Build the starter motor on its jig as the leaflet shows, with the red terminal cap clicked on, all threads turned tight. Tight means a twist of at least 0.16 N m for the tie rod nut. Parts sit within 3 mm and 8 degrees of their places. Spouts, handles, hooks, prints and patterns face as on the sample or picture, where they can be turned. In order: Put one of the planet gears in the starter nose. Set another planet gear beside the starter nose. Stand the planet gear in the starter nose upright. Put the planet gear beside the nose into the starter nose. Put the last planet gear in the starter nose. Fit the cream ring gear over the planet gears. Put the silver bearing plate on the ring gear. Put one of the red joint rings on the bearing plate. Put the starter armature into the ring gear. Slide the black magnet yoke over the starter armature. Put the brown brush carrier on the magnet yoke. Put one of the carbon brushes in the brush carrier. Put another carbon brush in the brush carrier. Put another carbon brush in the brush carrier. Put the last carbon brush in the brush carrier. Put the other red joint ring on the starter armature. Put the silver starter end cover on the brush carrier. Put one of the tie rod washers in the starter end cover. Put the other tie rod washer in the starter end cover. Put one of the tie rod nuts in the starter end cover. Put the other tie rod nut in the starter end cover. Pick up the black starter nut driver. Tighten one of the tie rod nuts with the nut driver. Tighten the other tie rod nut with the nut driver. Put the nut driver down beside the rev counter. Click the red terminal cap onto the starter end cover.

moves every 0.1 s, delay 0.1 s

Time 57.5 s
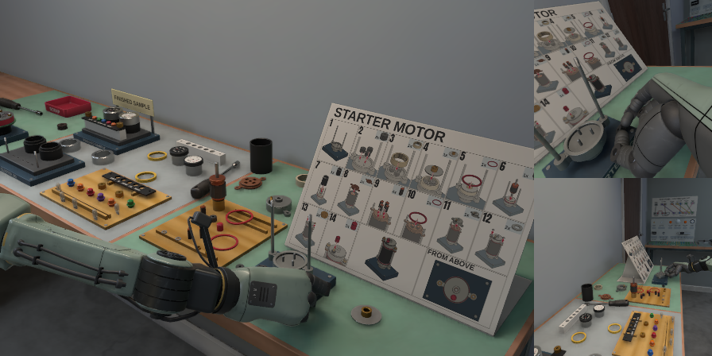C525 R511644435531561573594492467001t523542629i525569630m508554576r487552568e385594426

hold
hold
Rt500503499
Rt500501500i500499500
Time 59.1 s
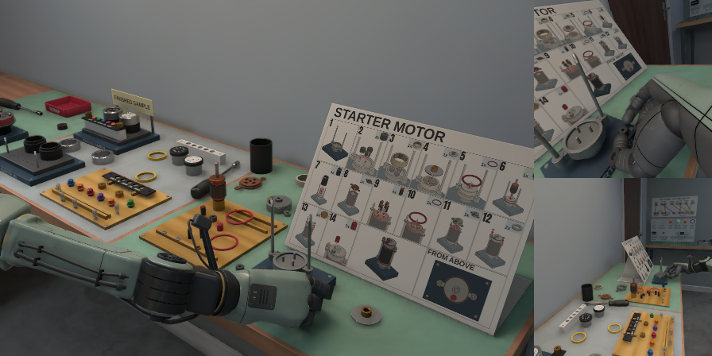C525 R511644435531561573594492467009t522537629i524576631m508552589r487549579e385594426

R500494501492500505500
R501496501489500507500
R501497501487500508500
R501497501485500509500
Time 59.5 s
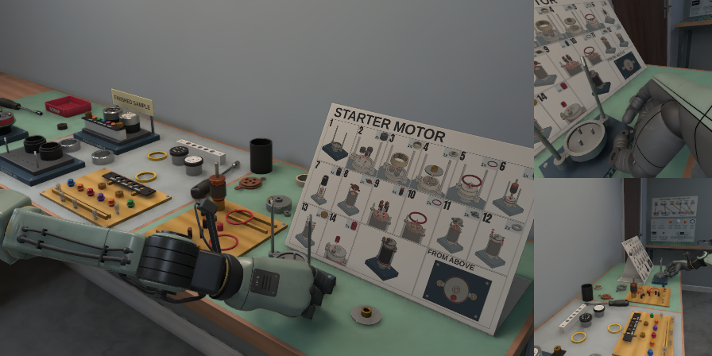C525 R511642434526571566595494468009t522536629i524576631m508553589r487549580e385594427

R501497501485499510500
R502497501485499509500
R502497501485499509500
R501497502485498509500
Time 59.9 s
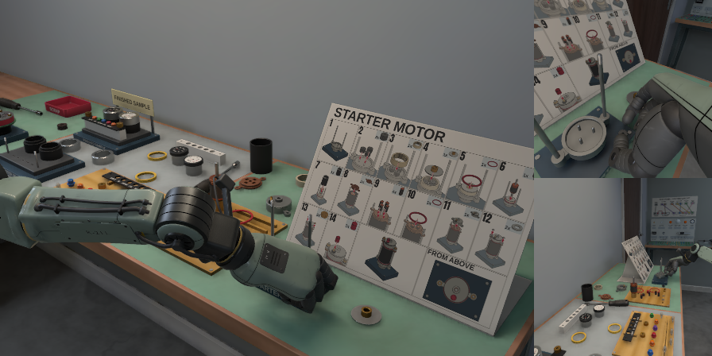C525 R511642434514588546595501469009t522537629i523576631m508553589r487549580e389593430

R502497501485498509500
R502498501485498509500
R501498502485497509500
R501498502485497509500
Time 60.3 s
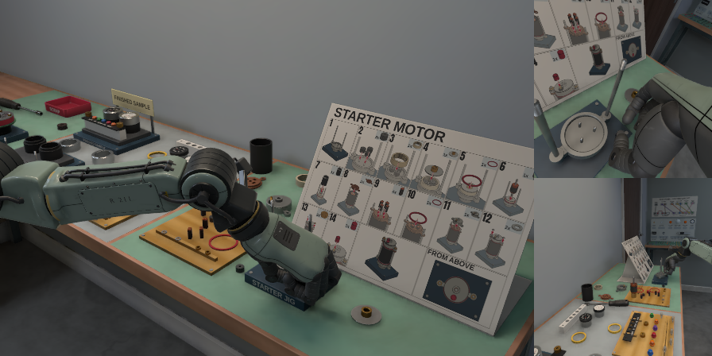C525 R511641433500597525595507471009t522537629i523576631m508553589r487549580e396590433

R502498501486498508500
R501498502487498507500
R501499502490498506500
R501500501494498504500
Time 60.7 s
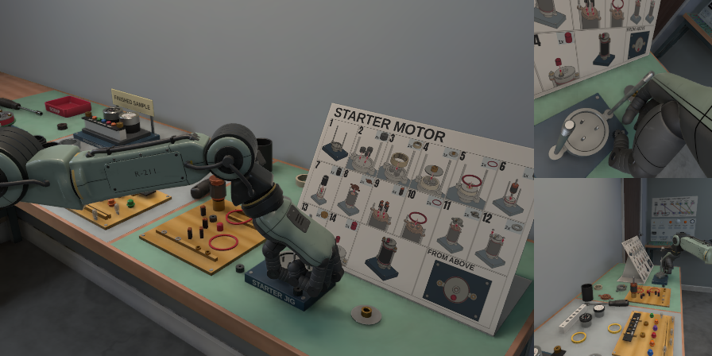C525 R511641433490599506595512472009t522537629i523576631m508553589r487549580e401587436

R500500500497499502500
hold
hold
hold
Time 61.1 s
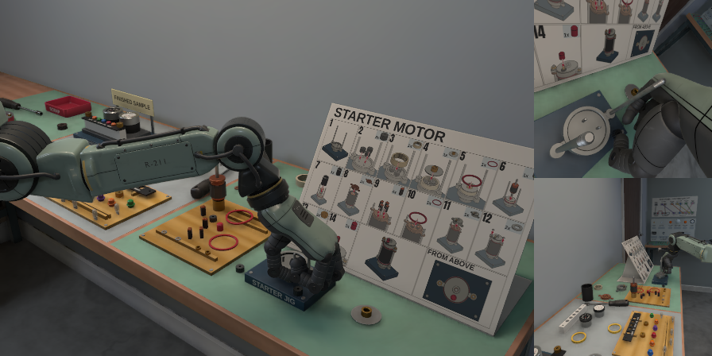C525 R511641433486599500595514473009t522537629i523576631m508553589r487549580e404586437

R500503500
R500507500
R500508500
R500506500
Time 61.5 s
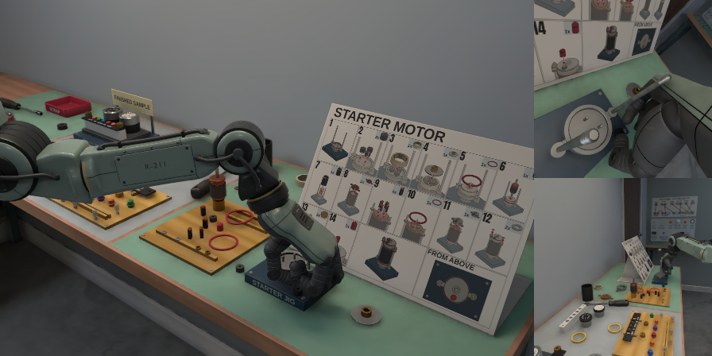C525 R511643433485599500595514473009t522537629i523576631m508553589r487549580e403586437

R500503500
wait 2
Rt500501500i500498500
Rt500505500i501495500
hold
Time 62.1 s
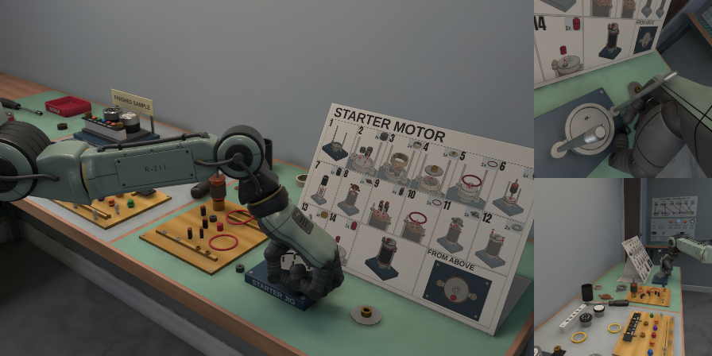C525 R511644433486599500595514473008t522537629i524575631m508553589r487549580e403586437

Rt500503500i501495500
Rt500502500i500495500
Rt500502500i500495500
Rt500499500i500499500
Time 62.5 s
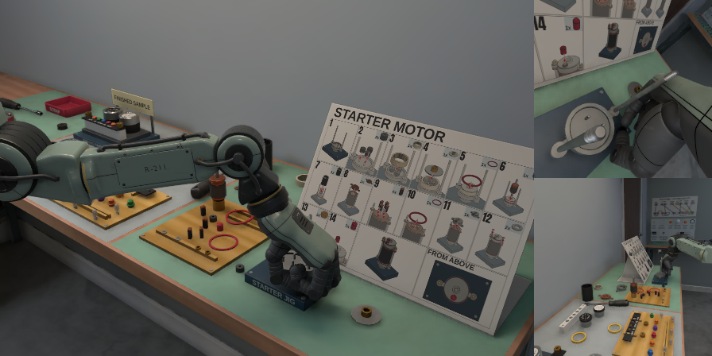C525 R511644433486599500595514473001t522541629i525569631m508553589r487549580e403586437

Rt500502498i500498498m500500499r500500499
Rt501504497i501496497m500500496r500500496
Rt501505497
Rm500500496r500500496
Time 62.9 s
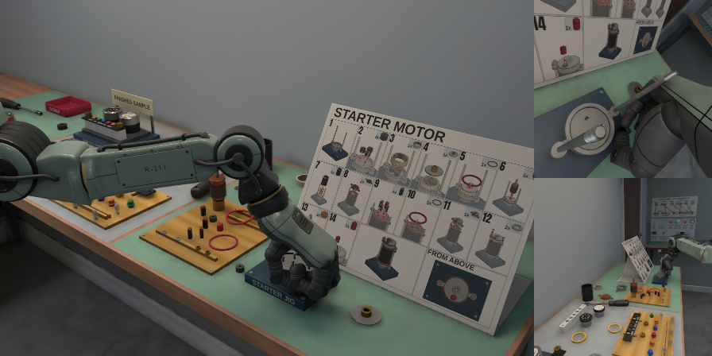C525 R511644433486599500595514473001t522540629i524568631m508553588r487549578e403586437

R500500500t500507497i501494497m500500496r500500497
Rm500500496r500500497
Rm500500496r500501497
hold
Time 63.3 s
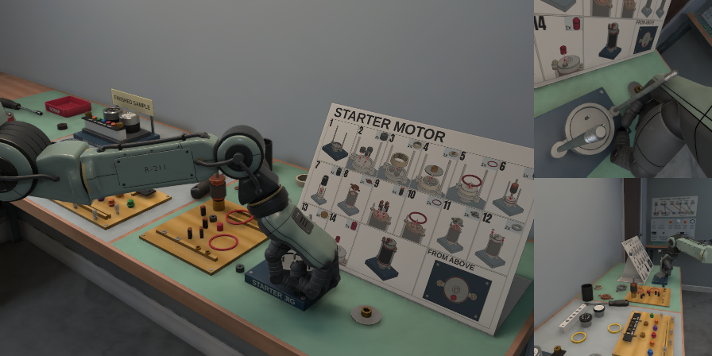C525 R511644433486599500595514473001t522541629i524568631m508553582r487549574e403586437

R500499500m500500496r500501497
R500492500
R500482500m500501497r500501497
R500469500500498500500
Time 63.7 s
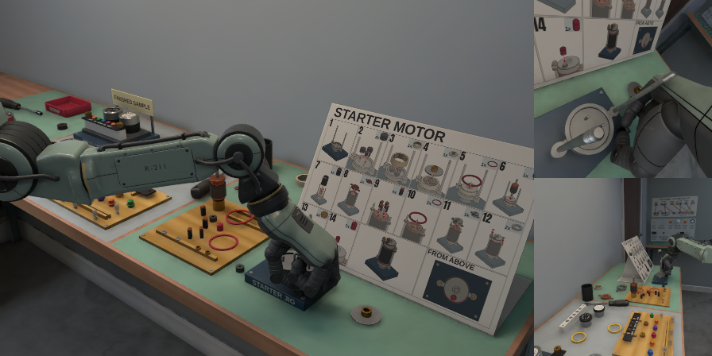C525 R511643433486599500595514473001t522541629i524568631m509553578r487550570e403586437

R500460501500496500500
R500456504500491500500t501507497r500501499
R500455506500486501500
R501458506500483501500
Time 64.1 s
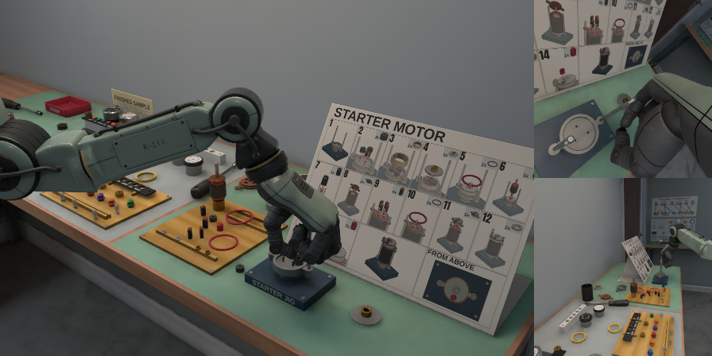C525 R511624434486599499598513482002t522541629i524568631m508554576r487551568e406584437

R501462506500481500500
R500465507500481500500
R500469507500482501500
R500475507501482501500
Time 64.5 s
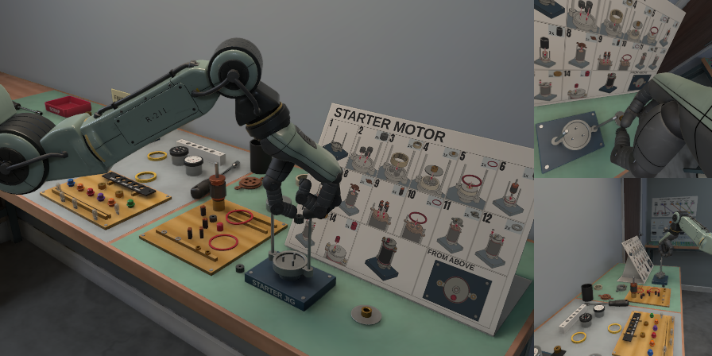C525 R511610437487599495599513506002t522541629i524568631m508554576r487552568e409582436

R500480506501482501500
R500485506500482501500
R500488507500482500500
R500491507501482500500
